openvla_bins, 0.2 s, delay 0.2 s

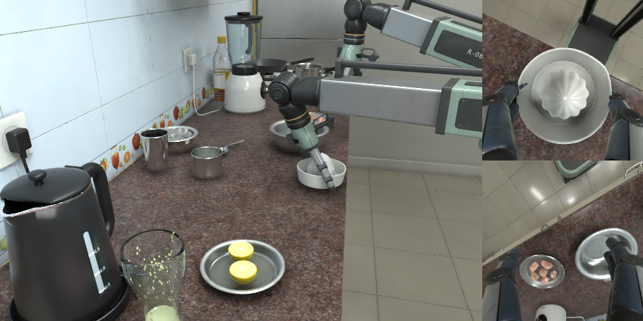R 326 -211 1244, -1 90 43, -66 31 -68, 126, tips 0 -75 146, 12 74 147, -12 74 147. L 203 28 1035, 42 80 42, 15 39 -91, 115, tips 0 72 145, 12 -61 148, -12 -60 148. Camera 1382, -2 -92 -40

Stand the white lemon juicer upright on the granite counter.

128 128 128 128 128 128 255 128 128 128 128 128 128 128 128 128 128 129 128 128 128 128 203 128 128 128 128 128 128 128 128 128
